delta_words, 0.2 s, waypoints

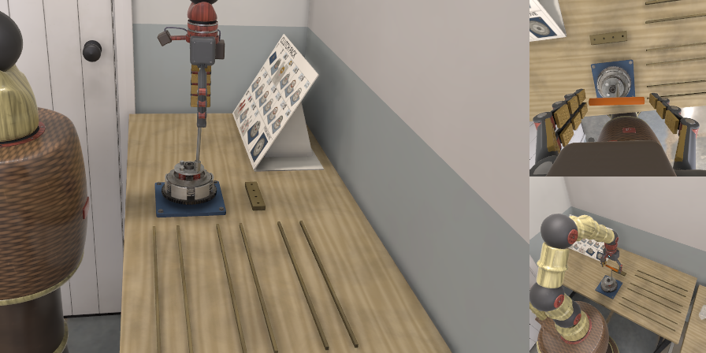R -113 495 1318, 0 100 1, 11 1 -99, 113. Base. Camera 1544, 3 44 90, 100 -6 0

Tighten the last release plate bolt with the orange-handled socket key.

R left 7 up 1 tipaway 0 B500500500
